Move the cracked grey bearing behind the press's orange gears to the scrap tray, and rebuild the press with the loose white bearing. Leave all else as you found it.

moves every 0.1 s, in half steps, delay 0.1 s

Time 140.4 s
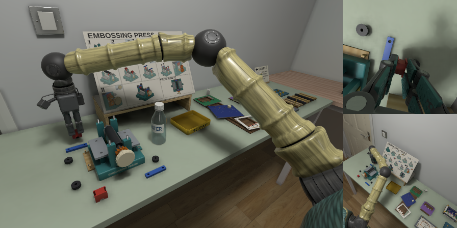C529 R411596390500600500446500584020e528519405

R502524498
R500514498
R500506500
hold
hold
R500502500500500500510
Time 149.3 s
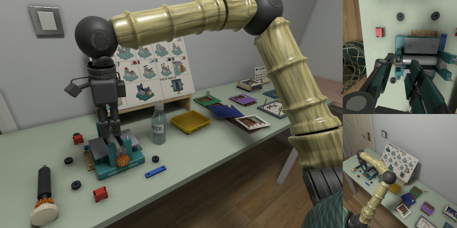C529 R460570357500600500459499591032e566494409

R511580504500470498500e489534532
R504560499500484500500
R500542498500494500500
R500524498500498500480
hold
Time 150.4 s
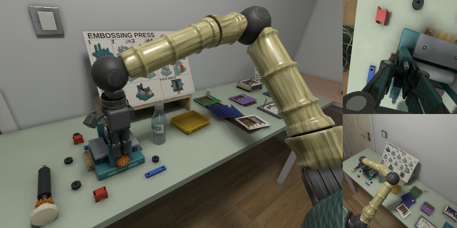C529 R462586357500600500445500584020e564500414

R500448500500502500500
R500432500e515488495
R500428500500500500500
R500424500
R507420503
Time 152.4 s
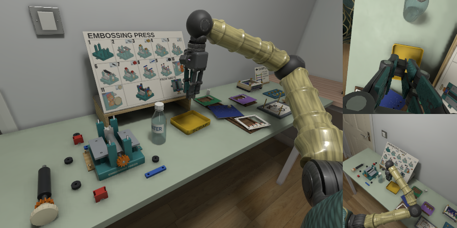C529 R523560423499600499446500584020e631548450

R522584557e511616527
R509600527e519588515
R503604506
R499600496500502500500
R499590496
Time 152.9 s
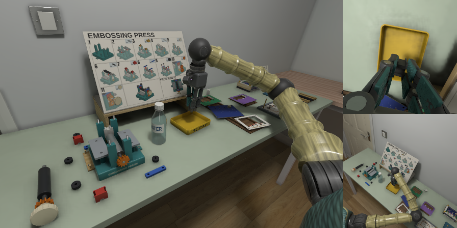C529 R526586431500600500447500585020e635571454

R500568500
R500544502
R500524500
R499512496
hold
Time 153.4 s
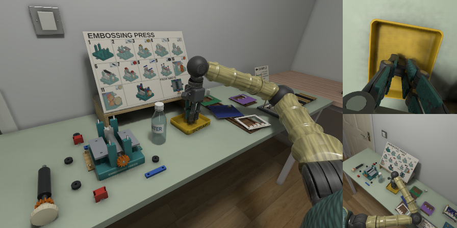C529 R526598431500600500447500585020e638578454

R500500498
hold
hold
R500500500500500500512
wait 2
R500498498
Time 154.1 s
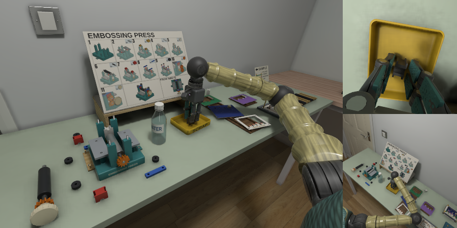C529 R526598431500600499447501585032e638578454

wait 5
R500498498
hold
hold
hold
R500496498
R500490498e500492500
R500480498e500482500
R500472498e500472500
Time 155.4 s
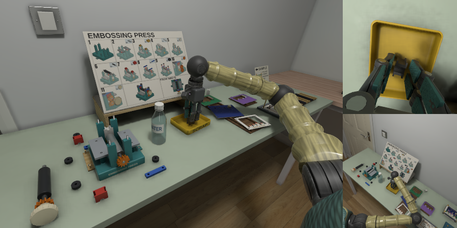C529 R526596431500600499447500585032e638576454

R500464498e500466500
R500456498e498462500
R500456498e498462500
R500460498e498462500
R500462500e500464500
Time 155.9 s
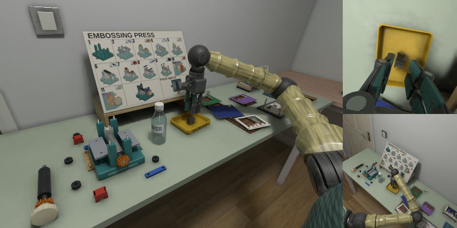C529 R525585431500600499447500585032e637566454

R502466500e502464500
R502460498e502460500
R500456498e500456500
R500456498e498456500
R500456498e500456500
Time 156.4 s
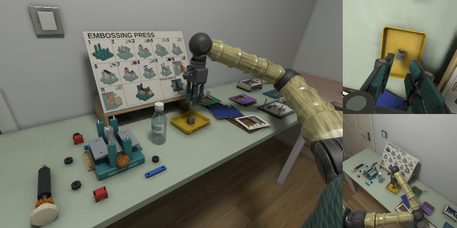C529 R526574431500600499447500585032e637554454

R500456500e500456500
R500454498e500456500
R500454498e498456500
R500454498e500456500
R500456498e500456500
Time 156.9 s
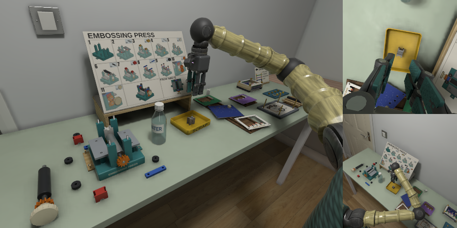C529 R526562431500600499447501585032e637542454

R500458498e500458500
R500460498e500460500
R500460500e500460500
R500456500e500458500
R500456498e500456500
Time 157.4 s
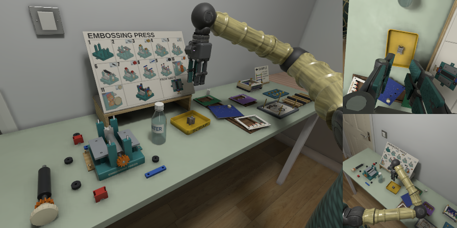C529 R526551431500600499447501585032e637531454

R500456498e500456500
R500454498e500456500
R500456498e500458500
R500462498e500460500
R500468498e502462500
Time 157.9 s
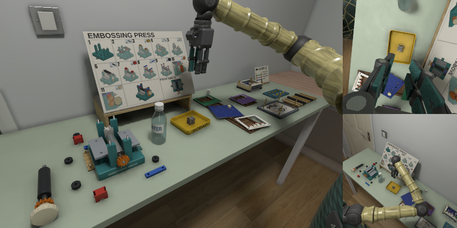C529 R526539431500600499447500585032e637519454

R500476498e502470500
R500486498e504482499
Re500494500
hold
hold
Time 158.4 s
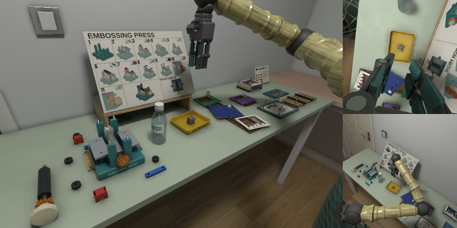C529 R526536431500600499447501585032e638515454

hold
hold
R516510522502514500512
R531522549502530500500
R547534573500548500500
R555542590500560500500
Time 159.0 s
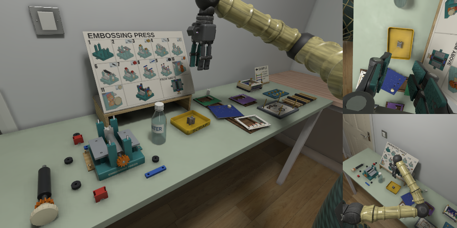C529 R530539438500600500460500592044e643526452

R556546598500566500500
R556546598502570500500
R556546598502574500500
R554546598502574500500e535552478
R551546603502578500500
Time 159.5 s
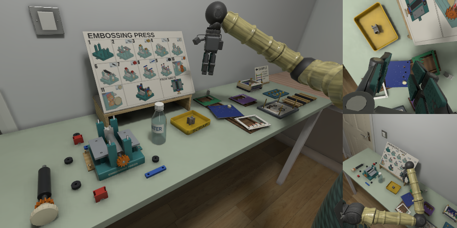C529 R545552465499600499524501597044e654547447

R547546603502584498500
R543546604502588498500
R539546605504590499500e509520492
R535546604504588499500e500512498
R531544604504584499500e498502500
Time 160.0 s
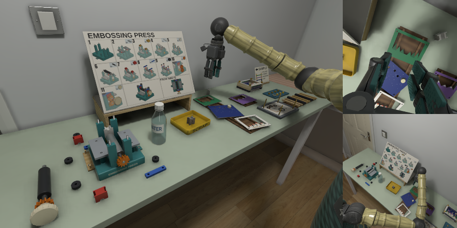C529 R558566494500600499587501550044e657553444

R529544605504582499500e493492505
R527544597502576500500
R522546575504562499500e494474509
R513548551504546499500e501476504
R506548523504524499500e500488502
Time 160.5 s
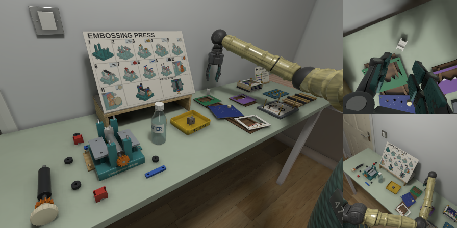C529 R566581522500600499599500485044e656549445

R498540502504508499500
R494520491
hold
hold
R490496488500498500494
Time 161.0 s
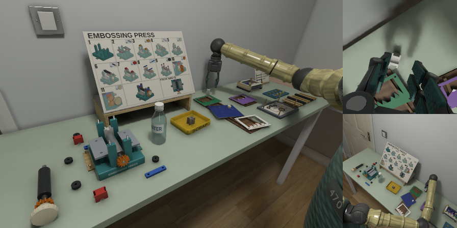C529 R567589525500600500597500477044e658550444

R486506490500498500500
R482510493
R483512495
R486512499
R489514498
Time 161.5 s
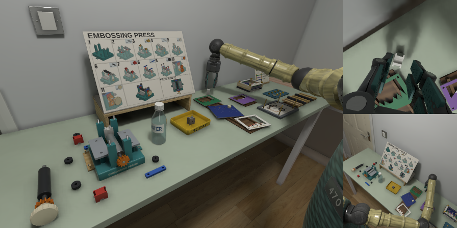C529 R564591525500600501597500478038e657548445

R491510495
hold
hold
hold
hold
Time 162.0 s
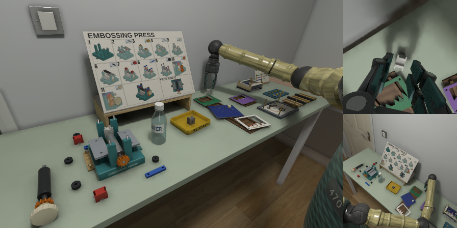C529 R564592525500600501597500477038e656548446

hold
R494504491
R492506489
R492508491
hold
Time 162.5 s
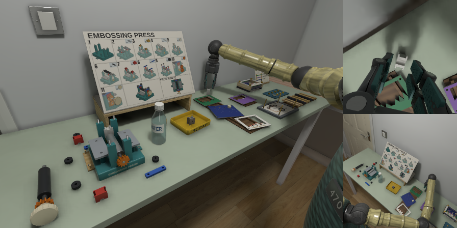C529 R563592525500600501597500478038e656548446

hold
hold
R498508498
R498512502
R499516504
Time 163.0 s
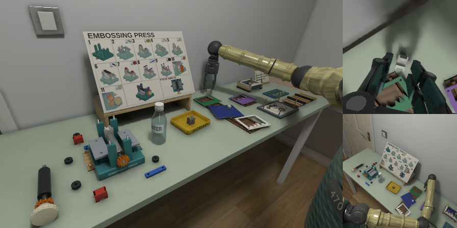C529 R563594526500600501597500478038e656547446

R498518502
R498518498
R497518494
R497518492
R497518492
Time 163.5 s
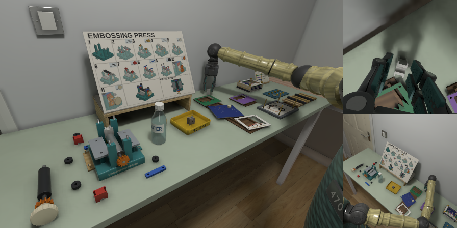C529 R564598527500600501597500478038e656547446

R497512492
hold
hold
R498504490498498500474
R500504488
hold
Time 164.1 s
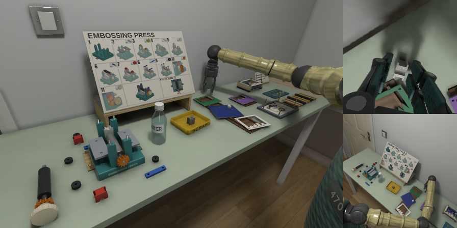C529 R564599527500600501598500478033e657548445

hold
hold
R496488491
R498474488
R497464484
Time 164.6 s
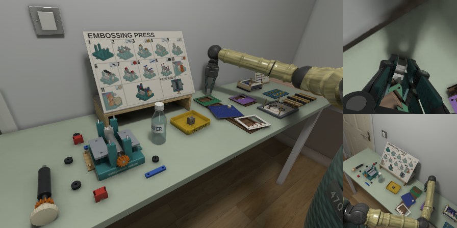C529 R564597526500600501598500478020e657548445

R496462478500498500500e489494506
R495460462500490500500e492502503
R493458448498482498500e498502500
R490456435498476498500
R489456425498472498500
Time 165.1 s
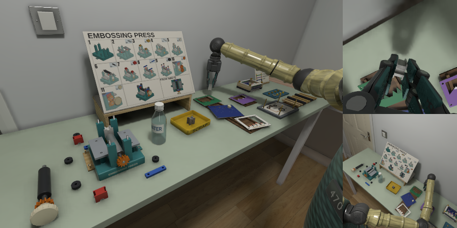C529 R564586518500600501599501486020e659552444

R488454421498472500500
R488454423498474500500
R488454423498474498500e505508495
R486452423498472498500
R484454424498472498500e508480501
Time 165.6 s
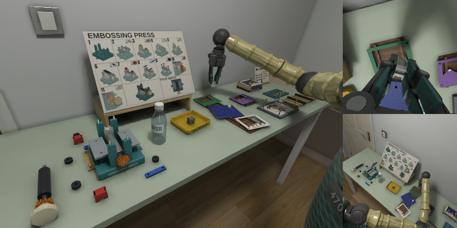C529 R562573498500600502599500511020e662554442

R482454424498472498500e513468502
R480454424498472498500
R477456425496472501500
R470452422496470501500
R467448416498468500500
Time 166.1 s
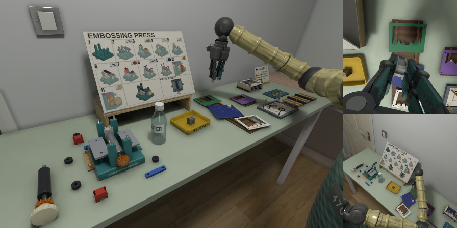C529 R557560476500600501593500537020e661547443

R462448413498466500500
R458450414498466498500
R457450416498466498500
R455450417498466500500
R455450417498466500500
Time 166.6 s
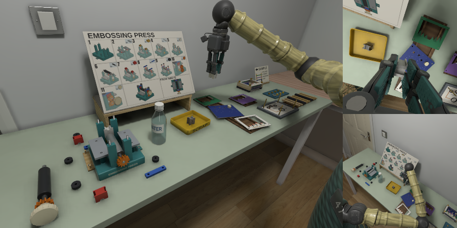C529 R547545452500600502577499564020e653536449

R453452419496468501500
R451454421496468501500
R450456424498466500500
R448458426498466500500
R447460428496466501500
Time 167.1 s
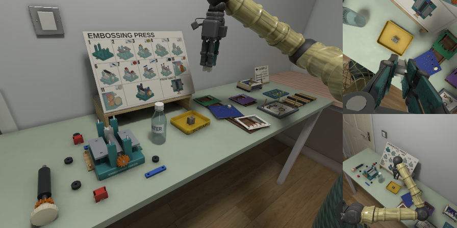C529 R533531428501600502553498585020e639518453

R440462425496466501500
R435458418498466500500
R430456413500466500500
R428458415500466502500
R425462418498466502500
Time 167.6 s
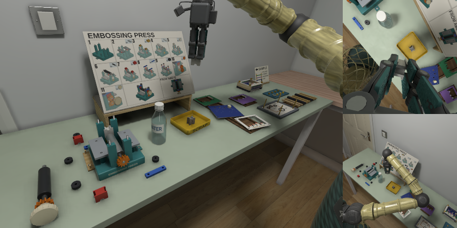C529 R517521408501600501524499597020e619494453

R423466422498466500500
R422468428498466500500e409430480
R420470429498466502500
R418470425498466502500
R419468423500466500500
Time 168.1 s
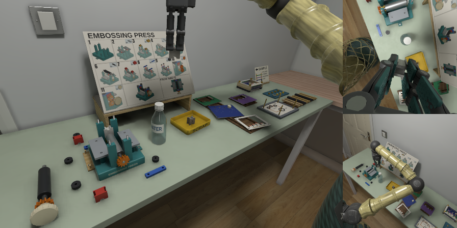C529 R496512388500600501492499600020e595474447

R420466425500466500500e406448462
R418468425498466502500e406458460
R418472429498468502500e409462457
R422470428498468502500e412464453
R429472433500470502500e421470455
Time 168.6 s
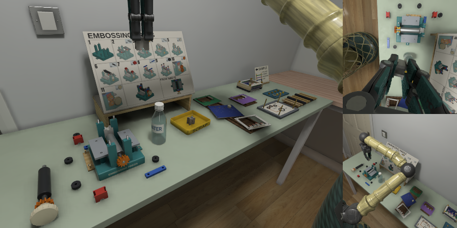C529 R475504368501600501462500592020e569461435

R439478444500476502500e432478459
R454482459498482500500
R468488471498486500500
R483494485
R495498493500498502500
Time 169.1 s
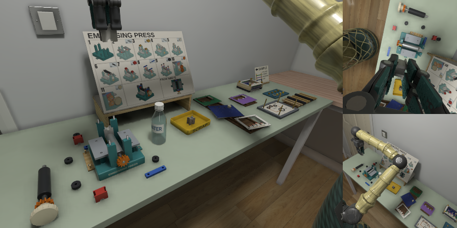C529 R462499356500600500445500584020e557457427

hold
hold
hold
hold
R502498502
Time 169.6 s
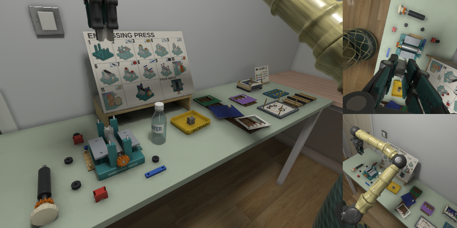C529 R461499356500600500445500584020e557457427

R505496503
R505496503
hold
hold
hold
R500502500
